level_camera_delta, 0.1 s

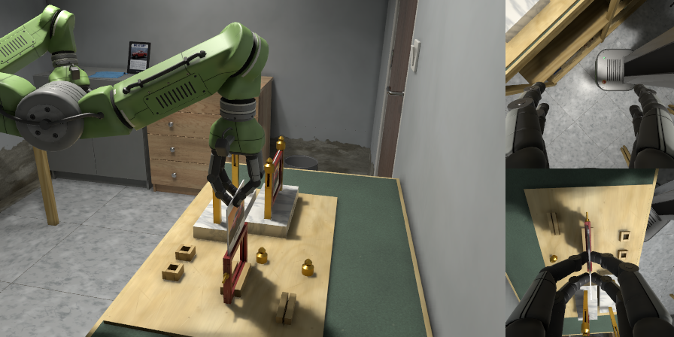R -27 345 709, -3 100 4, -97 -3 24, 0, tips 19 -6 146, 18 6 146, -18 7 146, -18 -6 146. L -439 327 1057, 16 95 -25, -83 0 -56, 126, tips 18 74 147, 18 -74 147, -18 -74 147, -18 74 147. Base. Camera 549, 0 38 92, 100 -1 0

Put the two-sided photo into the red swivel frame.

R500504502498500500500t500512494i500480490m500482491r500518491 L499500500 B500500500
